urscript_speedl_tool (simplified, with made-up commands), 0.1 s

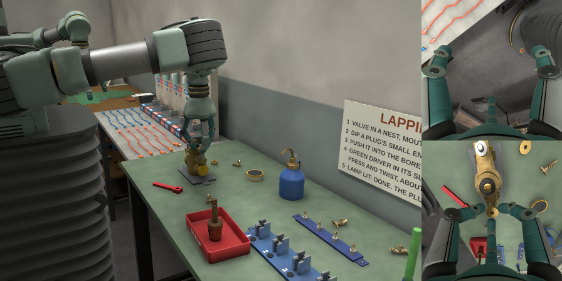R -38 354 988, 0 100 0, 98 0 -22, 27, tips 0 -22 146, 18 11 146, -19 11 146. L -462 247 1295, 0 100 0, 43 0 -90, 142, tips 0 82 147, 71 -41 147, -71 -41 147. Base. Camera 468, -1 32 95, 100 3 0

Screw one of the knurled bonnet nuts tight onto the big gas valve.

right: speedl(in_tool([0.000, 0.000, 0.025, -0.03, 0.02, -2.18]), a=5)
right: rq_move(206)
right: set_thumb([0.000, 0.000, 0.000])
right: set_index([0.000, 0.000, 0.000])
right: set_middle([0.000, 0.000, 0.000])
left: speedl(in_tool([0.000, 0.000, 0.000, 0.00, 0.00, 0.00]), a=5)
left: rq_move(0)
left: set_thumb([0.000, 0.000, 0.000])
left: set_index([0.000, 0.000, 0.000])
left: set_middle([0.000, 0.000, 0.000])
set_base([0.000, 0.000, 0.00])
